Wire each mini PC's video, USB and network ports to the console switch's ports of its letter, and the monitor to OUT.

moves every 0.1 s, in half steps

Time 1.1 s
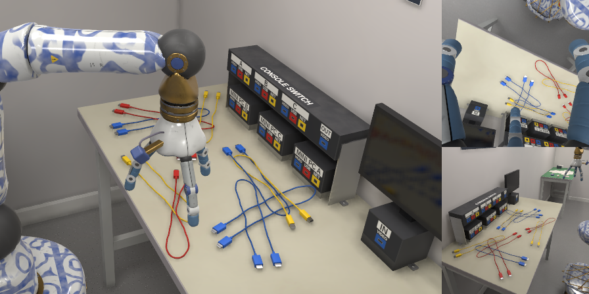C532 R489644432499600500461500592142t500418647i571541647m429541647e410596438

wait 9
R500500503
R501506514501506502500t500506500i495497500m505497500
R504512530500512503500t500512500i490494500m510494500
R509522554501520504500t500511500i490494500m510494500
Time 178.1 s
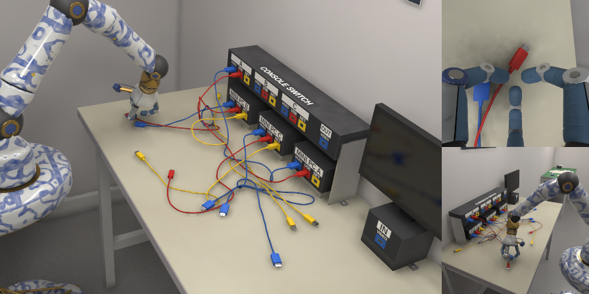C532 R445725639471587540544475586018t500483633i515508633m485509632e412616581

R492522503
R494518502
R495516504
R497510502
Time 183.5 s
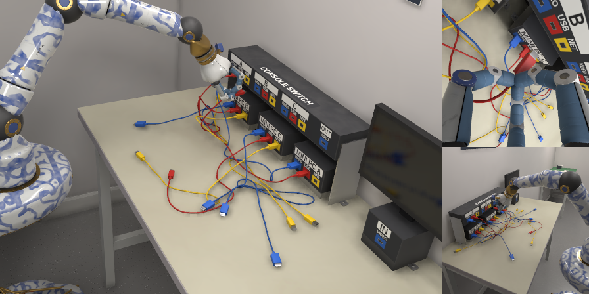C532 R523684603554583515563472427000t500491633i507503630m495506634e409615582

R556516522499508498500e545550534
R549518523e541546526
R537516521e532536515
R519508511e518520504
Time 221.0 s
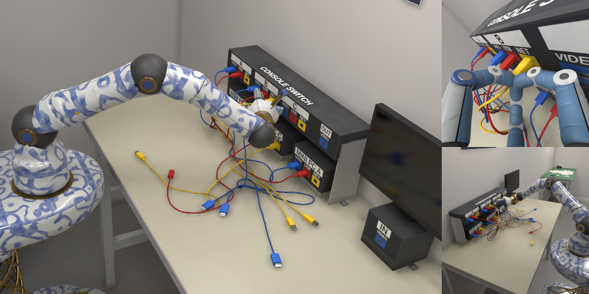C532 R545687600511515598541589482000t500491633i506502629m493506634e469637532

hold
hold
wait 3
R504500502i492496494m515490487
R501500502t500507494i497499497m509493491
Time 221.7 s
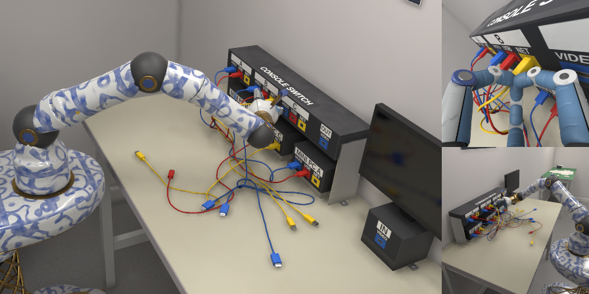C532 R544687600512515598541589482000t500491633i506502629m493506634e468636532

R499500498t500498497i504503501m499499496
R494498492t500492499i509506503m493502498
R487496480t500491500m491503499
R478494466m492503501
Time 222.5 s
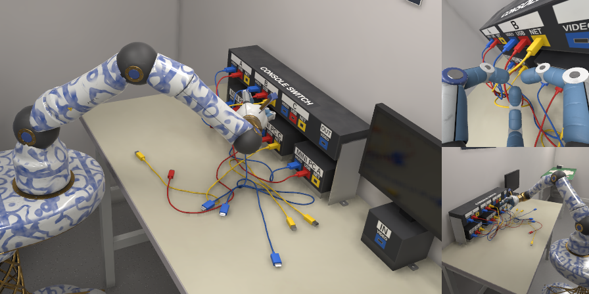C532 R534684587513515598541589481018t500483632i515508632m484509633e461627525

R433492454499498498500
R445498459494500499500
R467504452480508498500
R490506439465518495500
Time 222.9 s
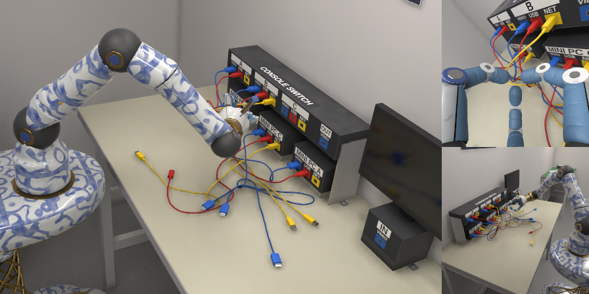C532 R523684577516520597541588475018t500483632i515508632m485509633e451618523

R522510429448528493500
R553512425435536495500
R567514424428540496500
R570514421425542498500
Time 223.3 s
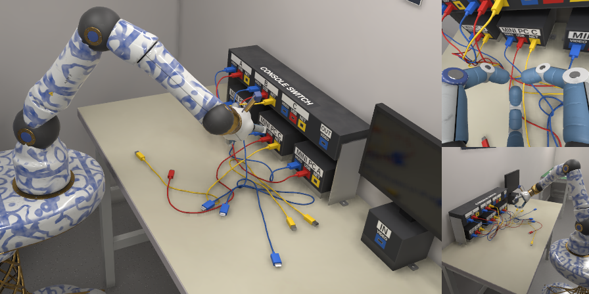C532 R532688561538557573533566432018t500483632i515508632m485509633e441609529

R572514423424544501500
R574514426424544504500
R577514426424544507500
R577516429426542510500
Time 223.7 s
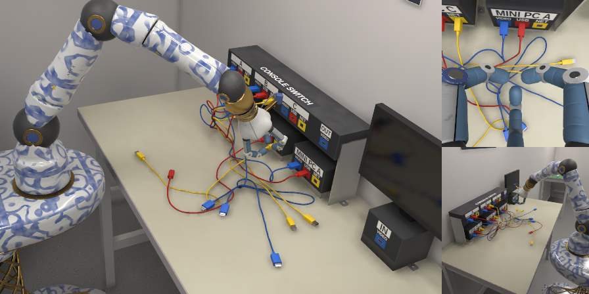C532 R547692543549585520506520402018t500483632i515508632m485509633e442609542

R570522437432538511500
R563530447440532512500
R547546463458522508500
R533562474475514504500
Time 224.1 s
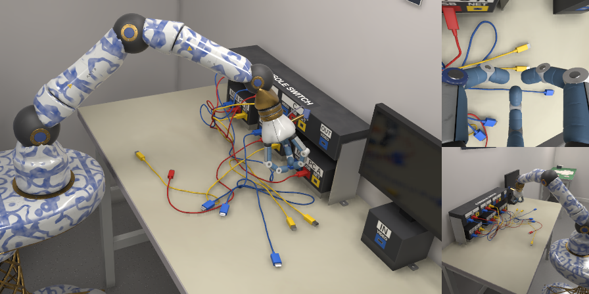C532 R560699529541588475484480403018t500483632i515508632m485509633e456624558

R519560485488506502500
R511548494494502499500
R503528498
R500510500
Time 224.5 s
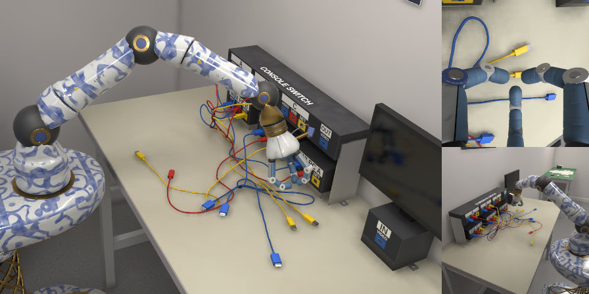C532 R563709527540586469481475405018t500483632i515508632m485509633e461631561

hold
hold
R503504495501494504500t500497501i503502501m497501500
R508508488500486510500t500491501i508504501m492504500
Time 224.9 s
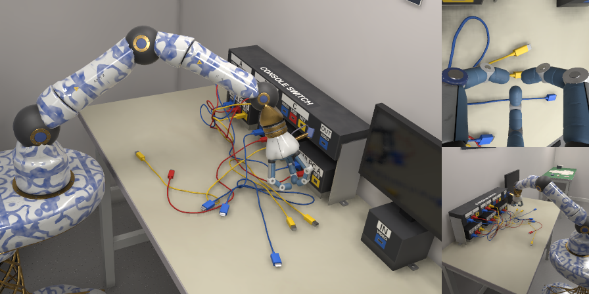C532 R563709527539587470483475405019t500482632i515509632m485509633e461631560

R510512484500480513500t500486500i512507500m488507500
R512512483500478513500t500486503i513507503m487507503
R512510483500478516500m491505503
R512512483500478516500
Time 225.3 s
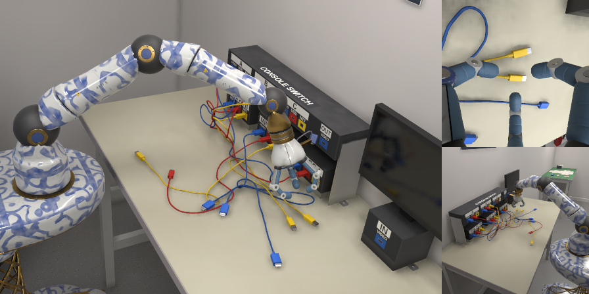C532 R565712523534591475500474404049t500467635i528516635m472516635e466635553

R512514483498478514500
R512512483497478512500
R512512483496478514500
R512514483496478514500
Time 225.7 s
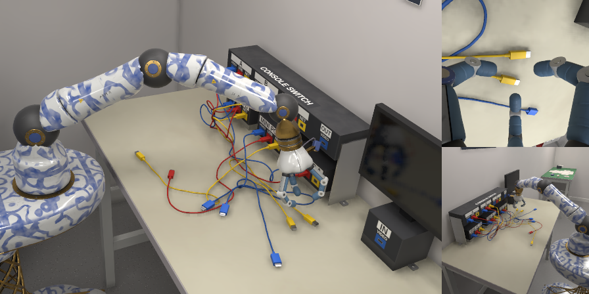C532 R567715520528593478518473406053t500466636i530517636m470517636e471641547

R512514483496476514500
R512512483496478514500
R512512486494478512500
R513514484493478513500
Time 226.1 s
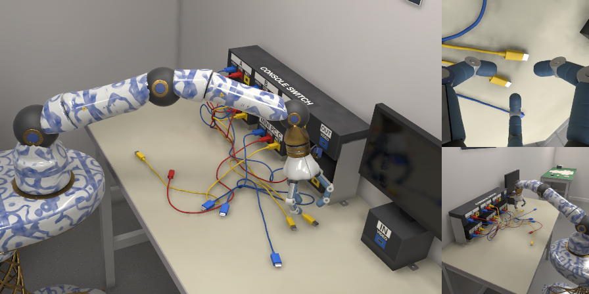C532 R570718516522595479537472411053t500466636i530517636m470517636e475650541

R512514486492478512500
R510516487493482511500
R507518492495488507500
R503526495498492504500
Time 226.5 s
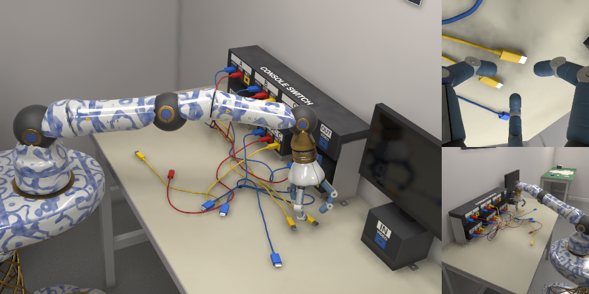C532 R572721513518596477550471418053t500466636i530517636m470517636e479664535

R502526499
R500524500
R492518499
R482510496
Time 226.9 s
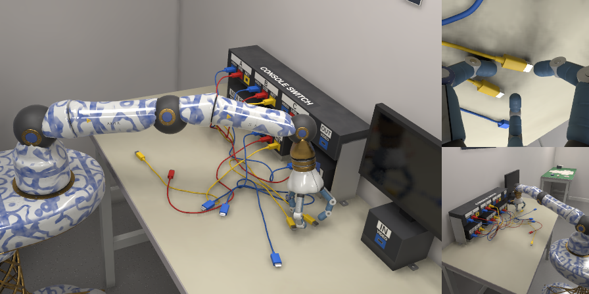C532 R571726513517596477552472419053t500466636i530517636m470517636e479663536

R473500496
R469500494
R468498492
R471496492t500503498i498499497m502499497
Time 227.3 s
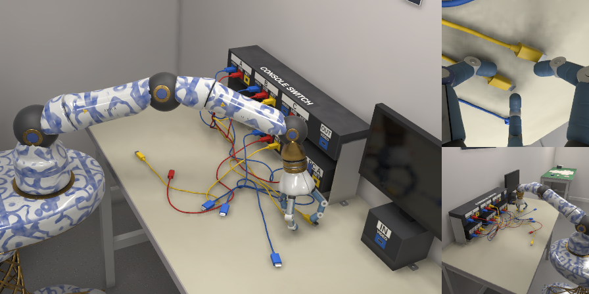C532 R565727512518596477552471419053t500466636i530517636m470517636e475650540

R482484496t500509497i493496497m507496497
R494472499500502500500t500512497i490494497m510494497
R502466506502508496500i490495499m510495499
R504468515505514493500i490495499m510495499
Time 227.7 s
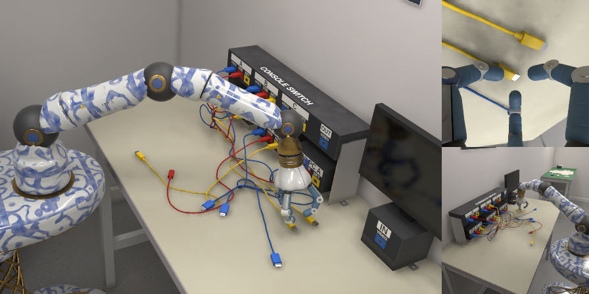C532 R563722512518596477550471418032t500477633i521512633m479512633e473645541

R500472523508524488500t500503500i495498500m504498500
R496476527511532481500i498499500
R494478528509536480500t500502499i499499499m501499499
R492478529508534478500t500501500i498499500m502499500
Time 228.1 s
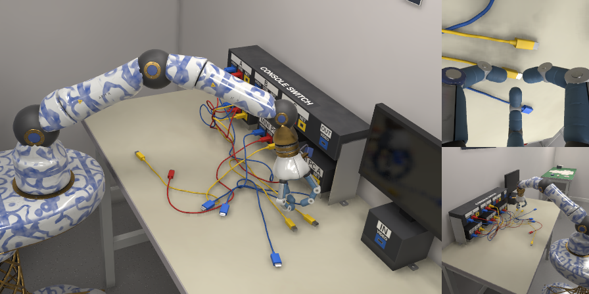C532 R563716517525595479528472408023t500480633i516510632m483510632e469639546

R492478529507534479500t500499500i499499500m501499500
R492476529505536478500t500501499i497498499m502498499
R495478529503536478500t500502500i500499500m501499500
R494480531503534478500t500501499i499499499m501499499
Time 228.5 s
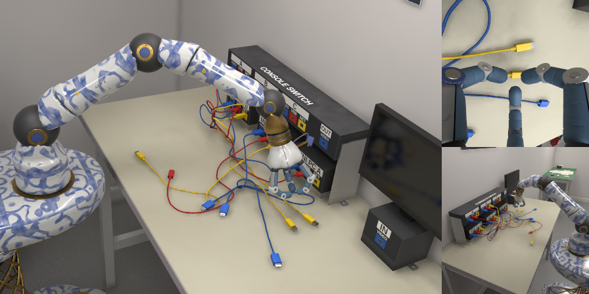C532 R562712523534591475498474403019t500481632i514508632m485508632e464632554

R494482525501526482500t500502500i498499499m502499499
R496488518500520487500t500500501i500501500m500500501
R499494511499512493500t500501500i498499500m502499500
Rt500501500i501501501m499501501
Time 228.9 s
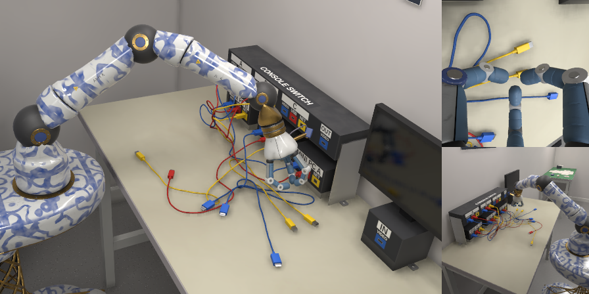C532 R561709527539587470481475405017t500482632i514508632m486508632e460630562

Rt500501500
hold
R502502499
R509516495
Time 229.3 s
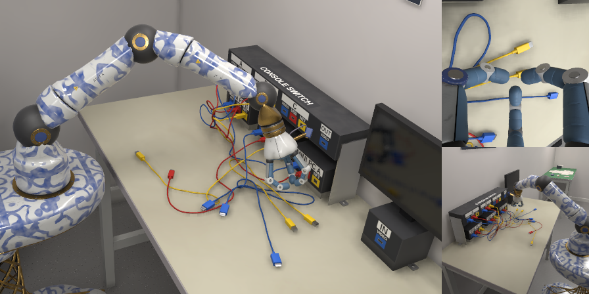C532 R561710527539587469480475405018t500483632i514508632m485508632e460631562

R520534489
R533554484
R540564483
R536560484
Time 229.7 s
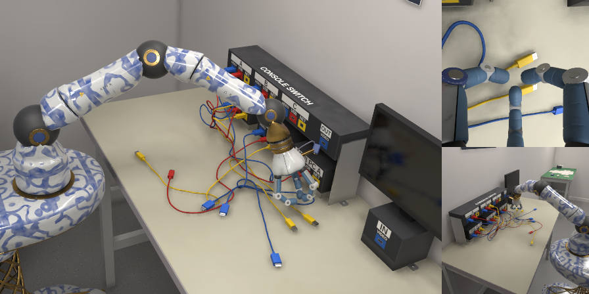C532 R568721524539587469480475405018t500483632i514509632m485509632e467640559

R526544487
R515530490
R508522491
R505520493
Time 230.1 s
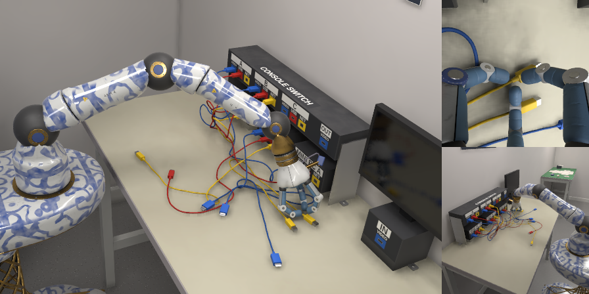C532 R571728522539587469480475405018t500483632i514509632m485509632e471646557

R503516495
hold
R500504497i501500501
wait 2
R502506499
R502508499t500503500m502499500
Rt500505500m504498500
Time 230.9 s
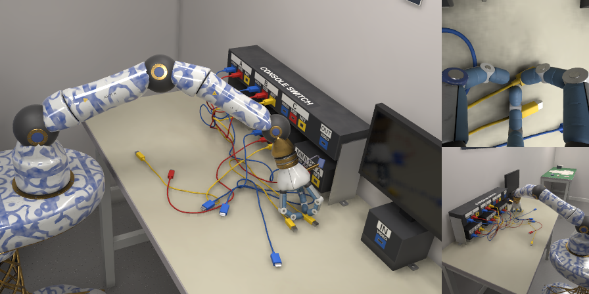C532 R572729521539587469480475405017t500483632i514509632m486509632e472648557

R500508497
Rt500504500m504497500
Rt500504500m504497500
Rt500504500m499500500
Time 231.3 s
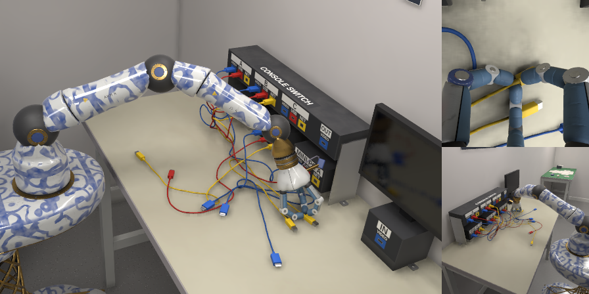C532 R572729521539587469480475405011t500489632i515508631m489507633e472648557

Rt500504500m499500500
Rt500504501i501501502
Rt500504500
Rt500501499i499499500m503498499
Rt500503497i496497499m505496497
R500502497
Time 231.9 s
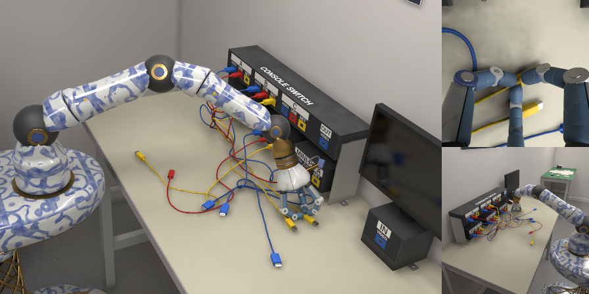C532 R572729521539587469480475405008t500493632i515508631m489507632e472648557

R502496499
R498486501
R495476504i497499499m506496496
R493462508t500504497i497499499
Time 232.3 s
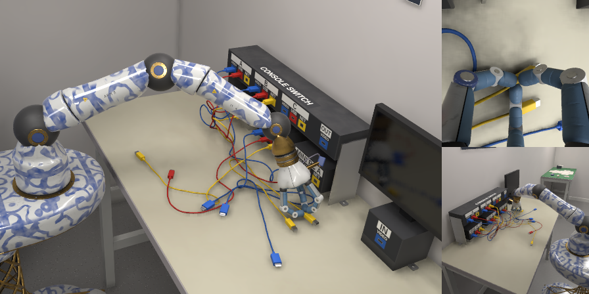C532 R571727522539587469480475405005t500493632i512506630m489507632e471646557

R495454509t500505497i497498499m507495496
R495458509i496498498m508495495
R495466507t500506496i496498498m509494494
R495482504t500507495i496498498m510494493
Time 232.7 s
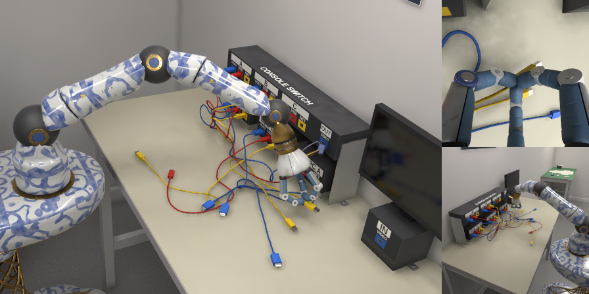C532 R570718523539587469481475405002t500494632i508505629m490507633e469642558

hold
Rt500507495i496498498m510493492
hold
R499498498
